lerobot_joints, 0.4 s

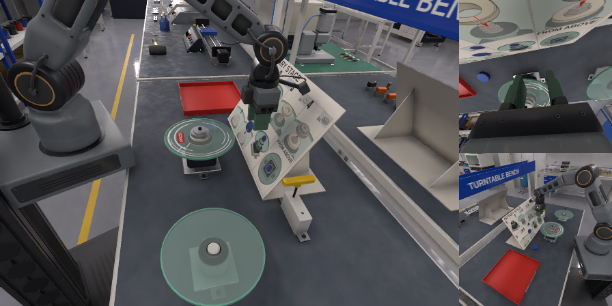R joints 36 30 92 0 58 -12, 460 -290 178, 0 0 -100, -40 -91 0, 38. Torso joints 557. Base. Camera 51 -678 511, 50 60 -63, 80 -60 6
{"j1.pos": 35.9, "j2.pos": 30.2, "j3.pos": 91.8, "j4.pos": 0.1, "j5.pos": 57.9, "j6.pos": -12.2, "grip.pos": 41, "t1.pos": 557.1, "forward.pos": 0.0, "left.pos": 0.0, "turn_left.pos": 0.0}

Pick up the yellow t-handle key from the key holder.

{"j1.pos": 45.3, "j2.pos": 40.9, "j3.pos": 73.7, "j4.pos": -0.4, "j5.pos": 65.1, "j6.pos": -21.4, "grip.pos": 41, "t1.pos": 557.1, "forward.pos": 0.0, "left.pos": 0.0, "turn_left.pos": 0.0}
